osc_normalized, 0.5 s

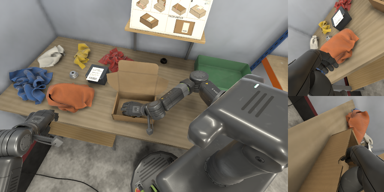R 441 15 24, 36 -20 -91, 59 80 6, 96, tips 15 -11 123, 21 104 125, 4 105 125, -12 105 122, -28 103 103. L 499 382 172, 18 19 -97, -82 57 -4, 56, tips 15 -11 124, 21 -82 125, 4 -82 125, -12 -83 121, -28 -85 109. Base. Camera 135 191 734, 44 -35 -83, -55 -83 6

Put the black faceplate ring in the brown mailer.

[0.005, -0.016, 0.493, 0.000, 0.000, 0.000, -1.00, 0.000, 0.000, 0.000, 0.000, 0.000, 0.000, 0.000, 0.000, 0.000, 0.000, 0.000, 0.000, 0.000, 0.000, 0.000, 0.000, 0.000, 0.000, 0.000, 0.000, 0.000, -0.16, 0.000, 0.000, 0.000, 0.000, 0.000, 0.000, 0.000, 0.000, 0.000, 0.000, 0.000, 0.000, 0.000, 0.000, 0.000, 0.000, 0.000, 0.000]
